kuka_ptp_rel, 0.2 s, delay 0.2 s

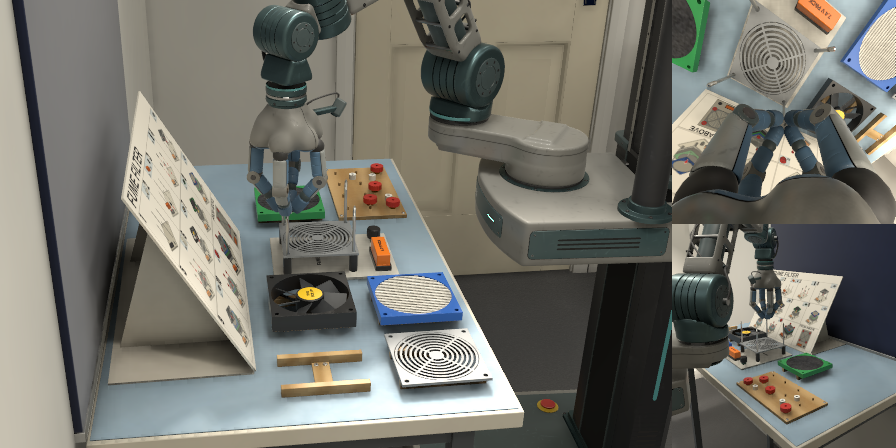R joints 32 -72 25 90 0 65 -37, 523 179 132, 0 0 -100, 23 97 0, 8, tips 0 -14 157, 14 0 157, 0 13 157, -13 0 157. Torso joints 549. Base. Camera 564 1417 696, -8 -90 -44, -100 9 1

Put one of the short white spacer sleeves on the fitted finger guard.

PTP_REL {A1 0.28, A2 -0.30, A3 1.23, A4 1.15, A5 -0.01, A6 -2.38, A7 0.04}
GRIP(0.0)
